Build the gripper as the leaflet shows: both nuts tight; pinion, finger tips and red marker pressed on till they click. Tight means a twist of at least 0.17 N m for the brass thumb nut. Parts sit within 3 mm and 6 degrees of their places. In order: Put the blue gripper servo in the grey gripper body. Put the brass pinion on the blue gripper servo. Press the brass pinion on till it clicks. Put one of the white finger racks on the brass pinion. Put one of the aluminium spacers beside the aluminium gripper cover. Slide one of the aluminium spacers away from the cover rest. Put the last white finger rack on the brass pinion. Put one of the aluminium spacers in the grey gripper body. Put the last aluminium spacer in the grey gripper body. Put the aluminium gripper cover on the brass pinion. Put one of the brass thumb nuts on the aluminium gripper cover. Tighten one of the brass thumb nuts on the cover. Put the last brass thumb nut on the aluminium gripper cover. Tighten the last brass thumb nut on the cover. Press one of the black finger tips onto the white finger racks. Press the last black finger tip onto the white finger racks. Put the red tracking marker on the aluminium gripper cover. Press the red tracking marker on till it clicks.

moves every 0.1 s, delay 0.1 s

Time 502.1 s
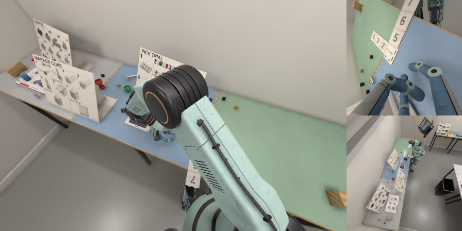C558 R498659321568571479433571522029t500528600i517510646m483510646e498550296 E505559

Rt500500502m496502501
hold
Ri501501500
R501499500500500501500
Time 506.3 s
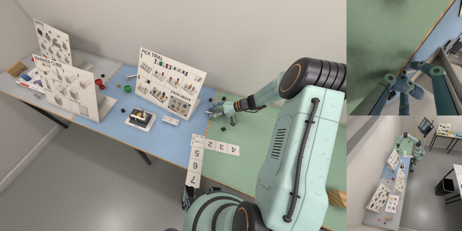C558 R559673364432571519432430519036t500528602i522512647m479512647e581555311 E505559

hold
hold
Ri496498501m504498501
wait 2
Ri496498501m503498501
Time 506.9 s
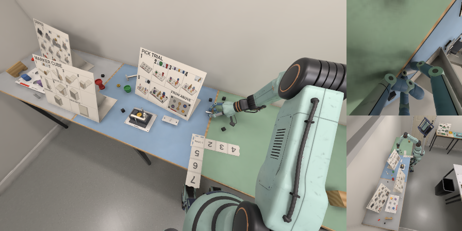C558 R559673364432571519432430519033t500528602i519511648m481512648e581555311 E505559

Ri497497500m503497500
Ri497497500m503497500
Ri497496500m503496500
Ri497496500m503495500
hold
R499502500i498496499m502496499
hold
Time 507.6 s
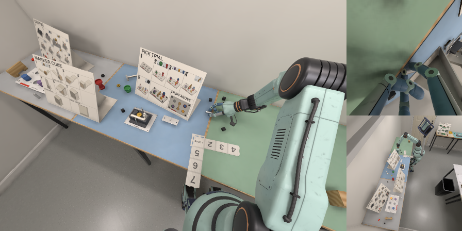C558 R559672364432571519432429519029t500528602i516510650m483510650e581555311 E505559

hold
R499497500
R500492500
R500489500
R500489500
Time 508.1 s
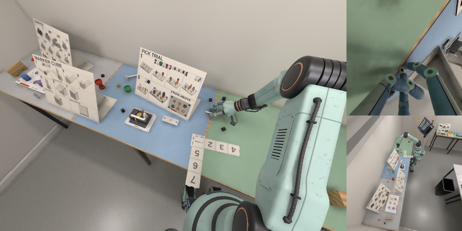C558 R559670364432571519432429519025t500528602i515507649m484507649e580554310 E505559

R500493500
hold
hold
hold
Ri503504499m497504499
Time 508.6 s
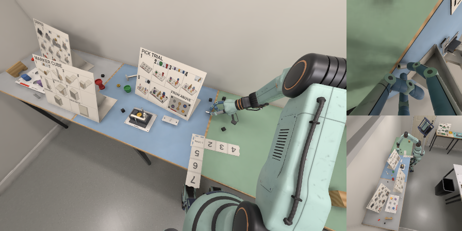C558 R559668364432571519432430519025t500528602i515507649m484507649e580551309 E505559

Ri503504500m497504500
Ri503503500m497503500
Ri502502499m498502499
Rm499501499
Rm500500499
hold
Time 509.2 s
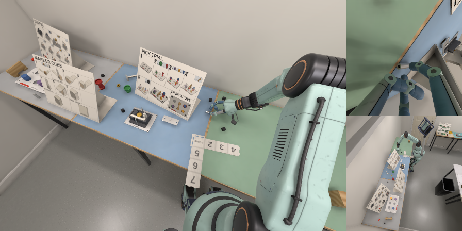C558 R559668364432571519432430519031t500528602i518511647m481511647e580551309 E505559

hold
hold
hold
R500508500
R500515500
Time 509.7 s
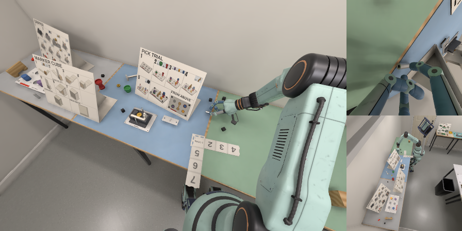C558 R559668364432571519432430519031t500528602i518511647m481511647e580551309 E505559

R500512501
hold
hold
R500500499
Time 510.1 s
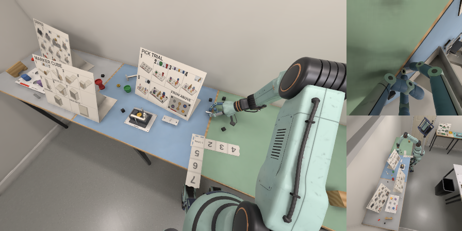C558 R559672364432571519432430519031t500528602i518511647m481511647e581555311 E505559

hold
hold
Ri497498500m504498500
hold
Ri497498500
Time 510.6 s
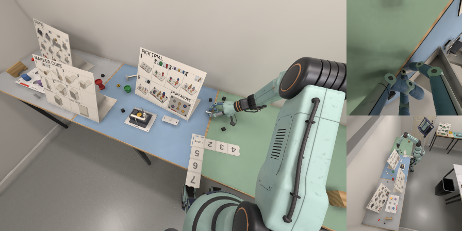C558 R559672364432571519432430519029t500528602i517510647m483510647e581555311 E505559

Ri496498500m504498500
Ri496498500m505497499
Ri496497500
Ri496497500m505497499
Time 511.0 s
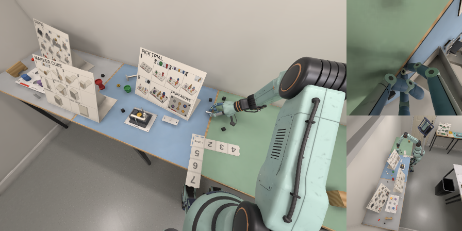C558 R559672364432571519432430519024t500528602i514508648m487508647e581555311 E505559

Ri495497499m505497499
Ri494497498m506497498
Ri492497497m507497497
Ri491497496m509497496
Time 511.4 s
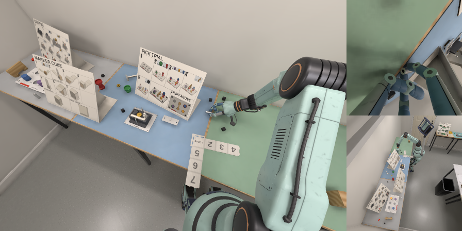C558 R559672364432571519432429519023t500528602i514507648m487507648e581555311 E505559

hold
hold
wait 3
R500500500
R500498500
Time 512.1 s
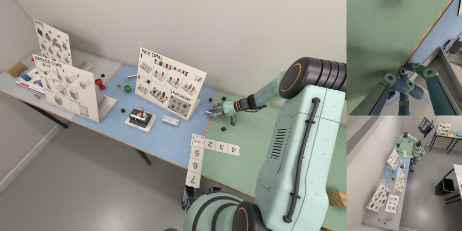C558 R559672364432571519432429519022t500528602i513507648m487507648e581555311 E505559

R500496500
R500494500
R500492500
R500493500
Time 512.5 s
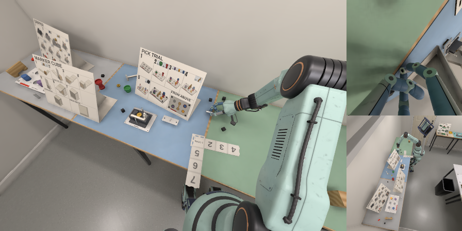C558 R559670364432571519432430519021t500528602i513506648m488505648e580553310 E505559

R500496500
R500498501
hold
hold
